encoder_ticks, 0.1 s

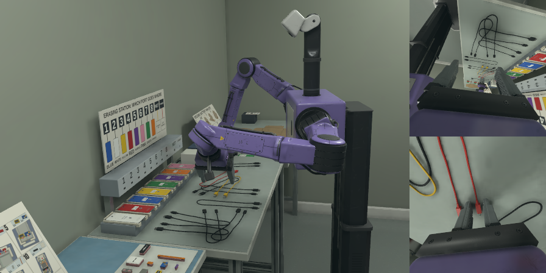R joints 134 24 -19 111 0 -21 104, 395 -431 15, 0 0 -100, 83 -56 0, 27. L joints 153 90 34 110 -18 -109 -44, 398 330 241, -12 -56 -82, 98 -20 0, 84. Torso joints 835. Base. Camera 316 1574 691, 9 -97 -24, -100 -8 -5
3573,2321,1830,3315,2046,1806,3236,27,3786,3067,2430,3301,1847,806,1542,84,835,0,0,2048

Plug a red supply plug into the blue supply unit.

3573,2320,1830,3315,2046,1807,3236,0,3786,3067,2431,3301,1847,805,1543,84,835,0,0,2048
